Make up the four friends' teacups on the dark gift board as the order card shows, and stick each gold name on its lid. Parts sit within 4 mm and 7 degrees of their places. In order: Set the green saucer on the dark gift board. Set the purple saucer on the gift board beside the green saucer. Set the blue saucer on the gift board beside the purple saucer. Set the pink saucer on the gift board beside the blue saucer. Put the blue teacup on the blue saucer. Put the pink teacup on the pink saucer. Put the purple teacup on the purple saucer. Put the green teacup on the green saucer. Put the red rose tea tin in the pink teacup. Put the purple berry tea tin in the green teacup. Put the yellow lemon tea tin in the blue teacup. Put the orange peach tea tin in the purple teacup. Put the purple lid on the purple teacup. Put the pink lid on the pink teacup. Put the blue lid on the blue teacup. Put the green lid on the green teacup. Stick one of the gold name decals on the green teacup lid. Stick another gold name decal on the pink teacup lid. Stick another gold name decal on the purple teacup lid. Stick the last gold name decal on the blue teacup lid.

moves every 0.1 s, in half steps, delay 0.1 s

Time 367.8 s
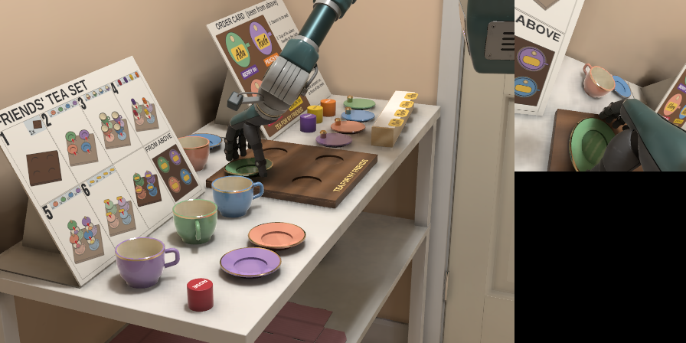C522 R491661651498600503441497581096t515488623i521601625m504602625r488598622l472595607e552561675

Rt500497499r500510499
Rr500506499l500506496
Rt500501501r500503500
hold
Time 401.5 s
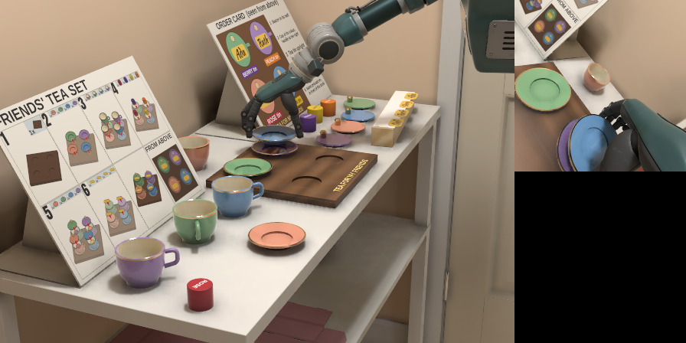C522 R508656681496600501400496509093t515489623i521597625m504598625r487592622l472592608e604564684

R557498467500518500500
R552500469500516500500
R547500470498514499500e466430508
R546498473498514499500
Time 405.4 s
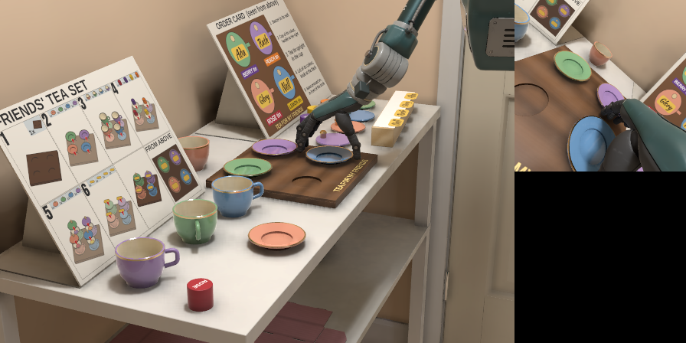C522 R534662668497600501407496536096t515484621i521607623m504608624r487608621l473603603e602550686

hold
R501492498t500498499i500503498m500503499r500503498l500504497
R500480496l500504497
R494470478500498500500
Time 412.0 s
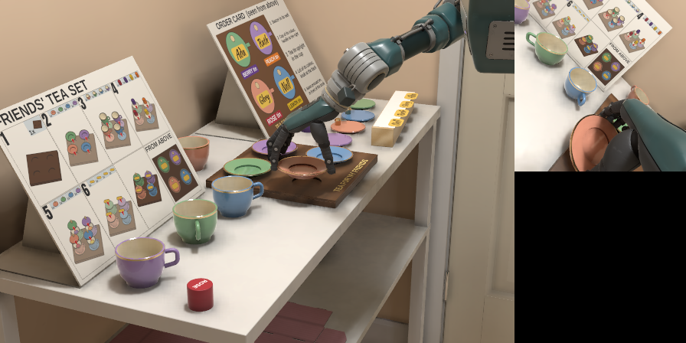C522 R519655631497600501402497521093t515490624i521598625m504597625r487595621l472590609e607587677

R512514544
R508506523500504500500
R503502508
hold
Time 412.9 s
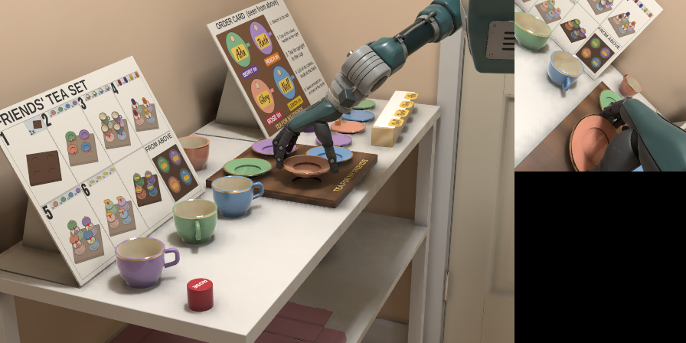C522 R520659637497600501403497524093t515490624i521598625m504597625r487595621l472591609e609583678

R500524500
R501514498
R501506498t499506501i500496500m501498500
R501498498t500502500i500499500m500499500l500501500
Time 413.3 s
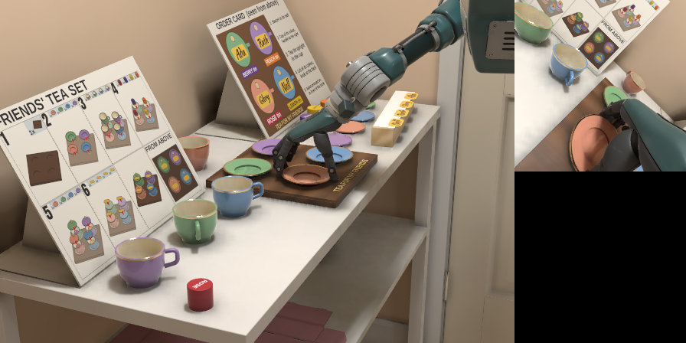C522 R520663637497600501403497524093t515490624i521598625m504597625r487595621l472591609e609586677

Rt500499500i500501500m500501500r500501500
R501494498i500502500m500502500r500502500e495488507
Rt500499499i500502500m500502500r500503500l500502499
R501496498t500498498i500503500m500503500r500503500l500503499
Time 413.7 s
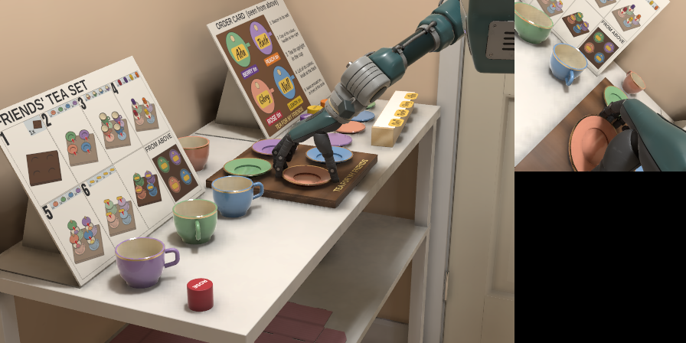C522 R520662637497600501403497524096t515488623i522600625m504599625r487596622l472591608e609585677

R501496498t500493497i500504500m500507500r500507500l500507497
Rt500495498i500507498m500509499r500512499l500509496
Rt500498499m500506499l500511494
Rt500502501i499503499
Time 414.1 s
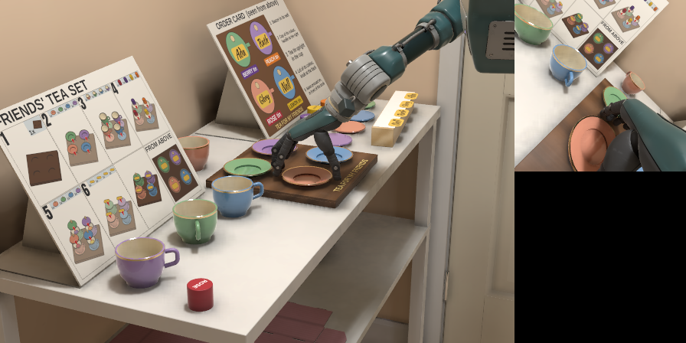C522 R520662637497600501403497524096t515483621i522606624m504607625r487606621l473600605e609584677

Rt500503502
hold
R499494497t500504502i500495502m500495501r501494501l500496502
R500486496t500506502i500495502
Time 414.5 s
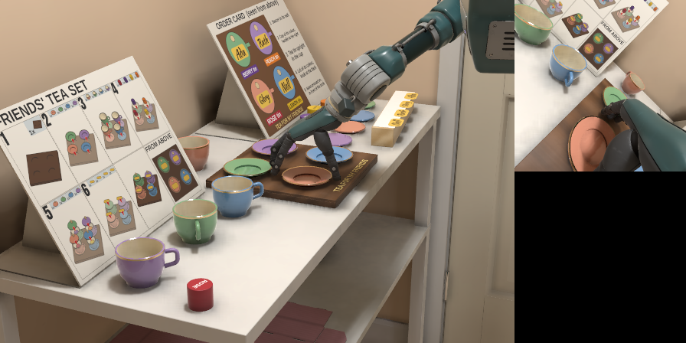C522 R520662637497600501403497524096t515486622i521608623m504608624r487609621l473605602e609584677

R492472492500504500500t500506502
R481462483500510500500i500497501m500497500r500497500
R464458472500518500500i500499500m500499500
R451462462499526497500t500505501i500499500m500499500
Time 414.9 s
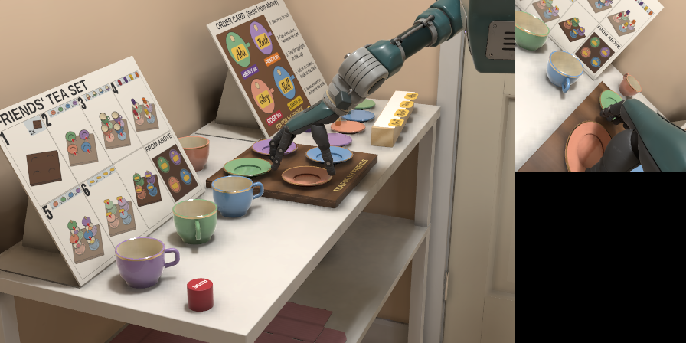C522 R517656636497600501404497528096t515492624i521602625m504602625r488602622l473598606e606588676

R439468455499532497500t500501500m500499500
R434474451499536497500t500499500
R432478450501536498500
R434482451499536497500
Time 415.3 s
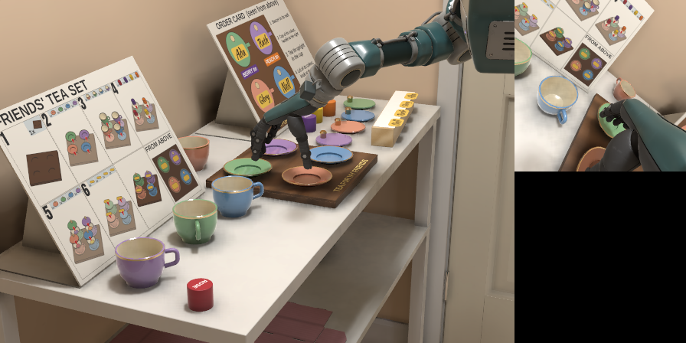C522 R505650627499600500413499549094t515493624i521602625m504602625r488602621l473598606e592608663

R440486456498532499500
R453490463500526500500
R466492473501520498500
R478494480501512498500e462510476
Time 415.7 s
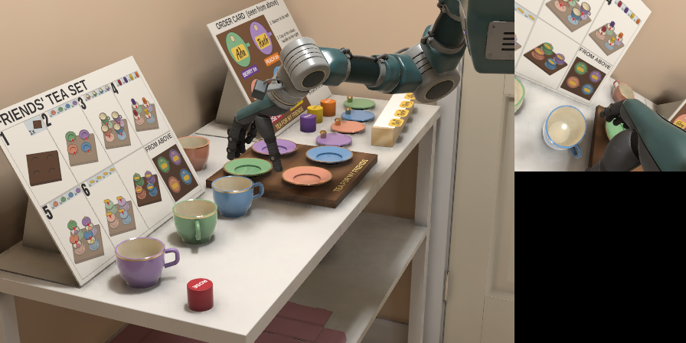C522 R493647619500600500425500566094t515492624i521602625m504601625r488602621l473598606e578618650

R488496486500506500500
hold
hold
hold
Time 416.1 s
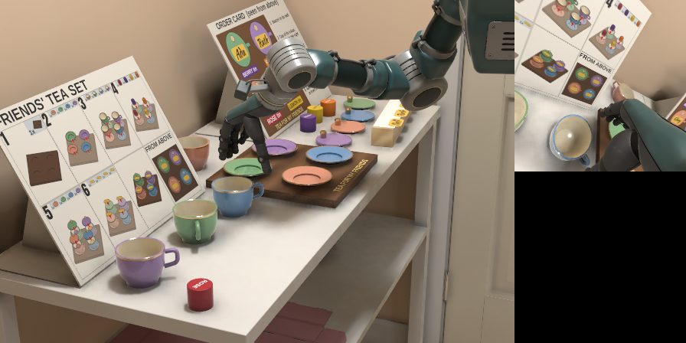C522 R491647617500600500427500569094t515492624i521602625m504601625r488602621l473598606e575618648

hold
R494504493
R485510483500498500500
R473522471500496500500
R469534465500494500500
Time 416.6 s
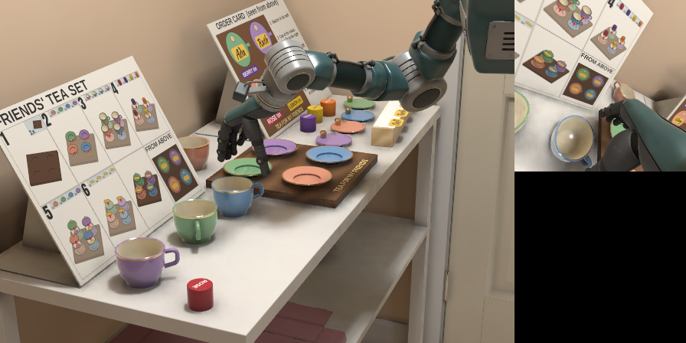C522 R489648615500600500427500568094t515492624i521602625m504601625r488602621l473598606e573619646

R477546473500494500500
R489548485
R500540496
R503528497
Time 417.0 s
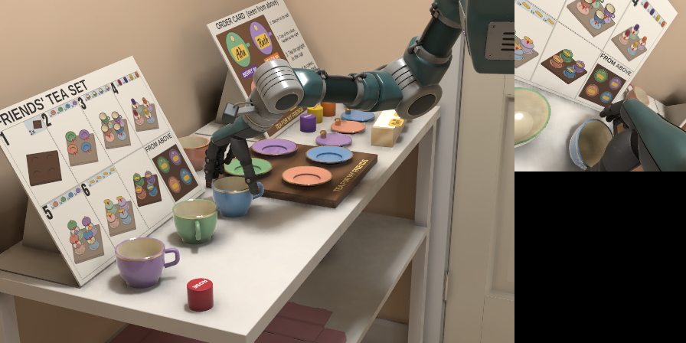C522 R485657611501600500425501566094t515492624i521602625m504601625r488602621l473598606e572621642

hold
R501504498
hold
Rt500505500i500494500m500494500r500494500l499494503
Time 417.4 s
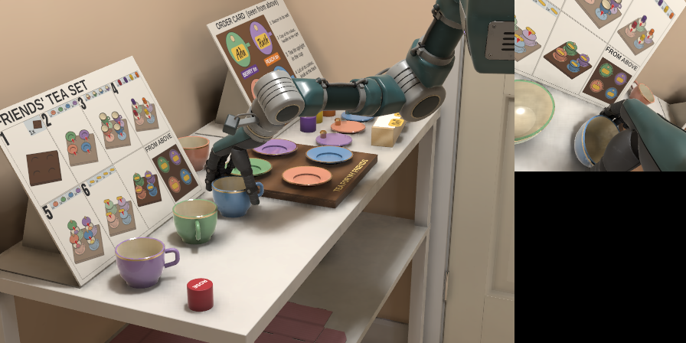C522 R485660611500600500425501566094t515492624i521602625m504601625r488602621l473598606e572621642

Rt500511500i500488500m500488500r500488500l499489504
Rt500511500i500489500m500488500r500488500l499494502
Rt500510500i500490500m500489500r500490500l500496501
Rt500504500i500495500m500495500
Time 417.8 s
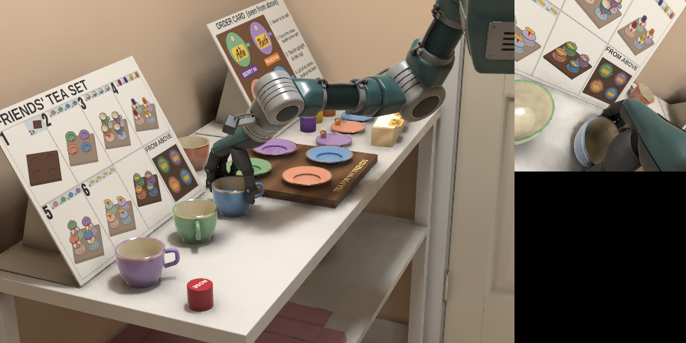C522 R485660611500600500425500566069t515504625i521588625m504588625r488587621l473585610e572621642

Rt499500500i500501500m500500501r500496500l499500499
Rt500505500i500499500m500499500l499502499
Rt500510500i500497500l499503498
Rt500509500i500496500l499503498
Rt500509500i500495500m500496499r500498500l499502498
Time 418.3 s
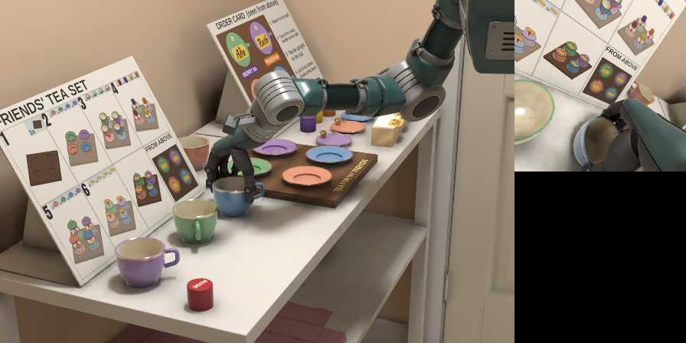C522 R485660611500600500425500566068t515506624i521589625m504589626r488584621l474582611e572621642

Ri500494500
hold
Rm500496500
R503496499
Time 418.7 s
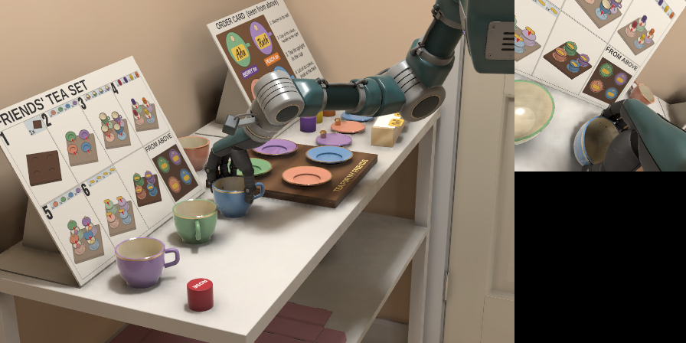C522 R485660611500600500425500566068t515506624i521588625m504588625r488583621l473584609e573621642

R503486499
R507474503502498501500
R518462518502492501500e513480538
R536458539500484500500
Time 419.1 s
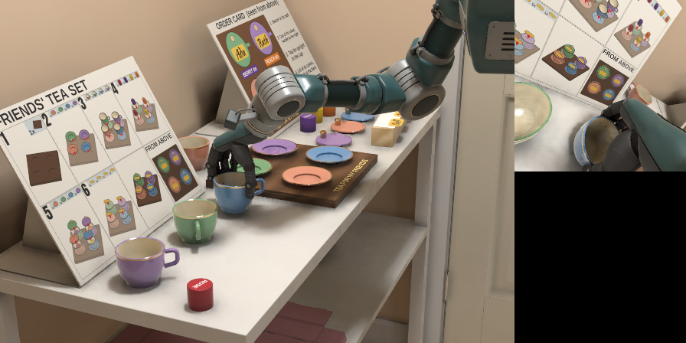C522 R486656612500600500423500564068t515506624i521588625m504588625r488583621l473584609e573620645

R555462562500476500500
R569470574500470500500
R577480582500468500500
R578484584500466500500
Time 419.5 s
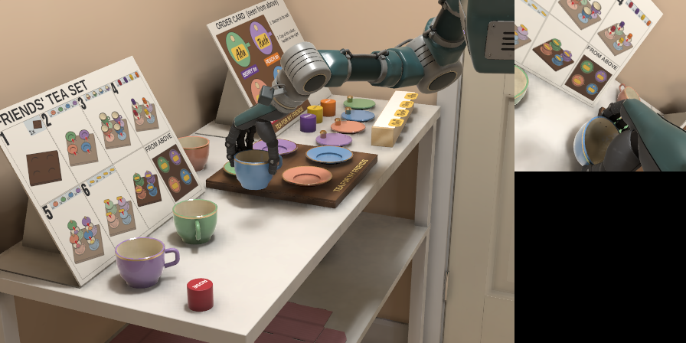C522 R499650627500600500413500549068t515506624i521588625m504588625r488583621l473584609e589608663

R578490584500466500500e594356602
R576492583500466500500
R573494580500468500500
R568494576500470500500
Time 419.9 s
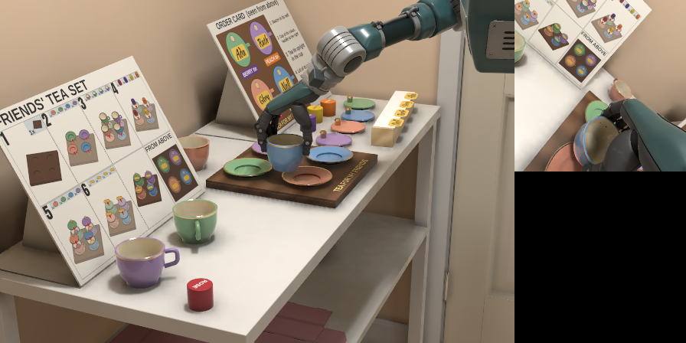C522 R514649644500600500404500528068t515506624i521588625m504588625r488583621l473584609e605576681

R565494572502470501500
R563494572500468500500e449298514
R563494567499470497500e467354495
R559494566501476498500e505412489
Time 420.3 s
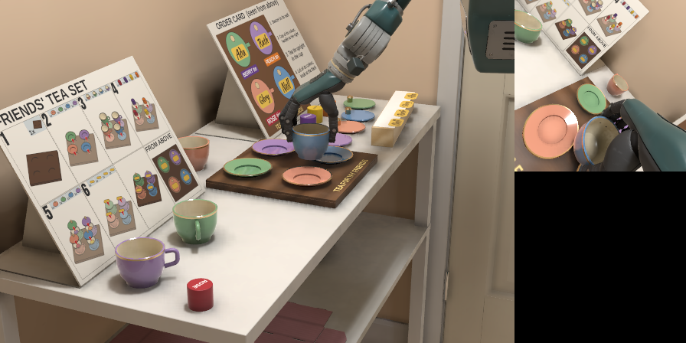C522 R527649659500600500400500507068t515506624i521588625m504588625r488583621l473584609e599539685

R551496549500480500500e519454491
R535498532500486500500e522482494
R517498518
R507498505
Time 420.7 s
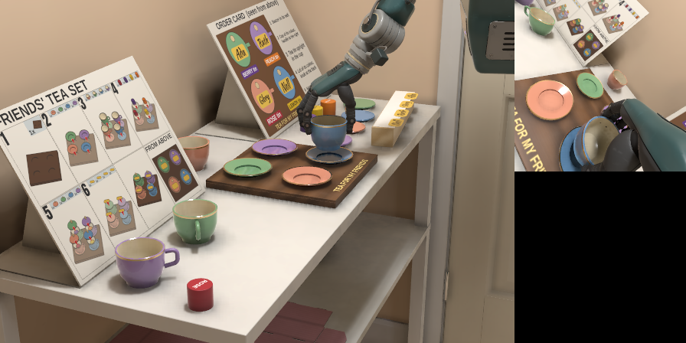C522 R534648667500600500400500497068t515506624i521588625m504588625r488583621l473584609e603532684

hold
hold
hold
R499506497
R498516499
